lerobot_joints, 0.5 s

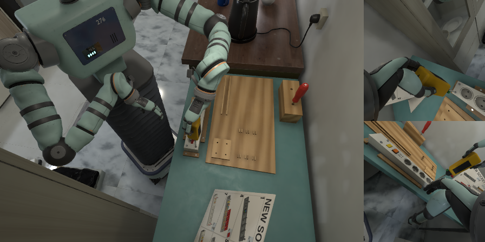R joints 51 29 -82 133 53 -115 119, 270 4 120, 0 0 -100, 91 42 0, 74, tips 12 -4 104, 18 83 105, 3 83 105. L joints 60 38 -45 93 105 -84 4, 484 46 240, 0 0 -100, -24 97 0, 37, tips 13 -14 104, 18 -65 105, 4 -62 105. Torso joints 370. Base. Camera 731 -160 819, -42 28 -86, 68 73 -9
{"right_j1.pos": 50.6, "right_j2.pos": 28.7, "right_j3.pos": -82.4, "right_j4.pos": 133.1, "right_j5.pos": 52.6, "right_j6.pos": -115.3, "right_j7.pos": 119.4, "right_grip.pos": 92, "right_thumb_x.pos": 12.4, "right_thumb_y.pos": -3.9, "right_thumb_z.pos": 104.3, "right_index_x.pos": 17.6, "right_index_y.pos": 82.9, "right_index_z.pos": 105.0, "right_middle_x.pos": 3.1, "right_middle_y.pos": 82.9, "right_middle_z.pos": 105.4, "left_j1.pos": 59.8, "left_j2.pos": 37.8, "left_j3.pos": -44.7, "left_j4.pos": 92.6, "left_j5.pos": 105.4, "left_j6.pos": -84.1, "left_j7.pos": 3.7, "left_grip.pos": 46, "left_thumb_x.pos": 13.4, "left_thumb_y.pos": -13.8, "left_thumb_z.pos": 104.4, "left_index_x.pos": 18.3, "left_index_y.pos": -64.6, "left_index_z.pos": 105.1, "left_middle_x.pos": 3.9, "left_middle_y.pos": -62.4, "left_middle_z.pos": 104.7, "t1.pos": 370.4, "forward.pos": 0.0, "left.pos": 0.0, "turn_left.pos": 0.0}

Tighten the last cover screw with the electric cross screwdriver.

{"right_j1.pos": 50.7, "right_j2.pos": 28.7, "right_j3.pos": -82.3, "right_j4.pos": 133.1, "right_j5.pos": 52.7, "right_j6.pos": -115.2, "right_j7.pos": 119.4, "right_grip.pos": 92, "right_thumb_x.pos": 12.4, "right_thumb_y.pos": -3.9, "right_thumb_z.pos": 104.3, "right_index_x.pos": 17.5, "right_index_y.pos": 83.1, "right_index_z.pos": 105.0, "right_middle_x.pos": 3.2, "right_middle_y.pos": 83.4, "right_middle_z.pos": 105.4, "left_j1.pos": 59.4, "left_j2.pos": 37.6, "left_j3.pos": -44.9, "left_j4.pos": 92.3, "left_j5.pos": 105.0, "left_j6.pos": -84.0, "left_j7.pos": 3.3, "left_grip.pos": 28, "left_thumb_x.pos": 15.5, "left_thumb_y.pos": -38.8, "left_thumb_z.pos": 98.4, "left_index_x.pos": 17.1, "left_index_y.pos": -47.4, "left_index_z.pos": 101.1, "left_middle_x.pos": 4.0, "left_middle_y.pos": -57.2, "left_middle_z.pos": 103.4, "t1.pos": 370.1, "forward.pos": 0.0, "left.pos": -0.1, "turn_left.pos": 0.0}
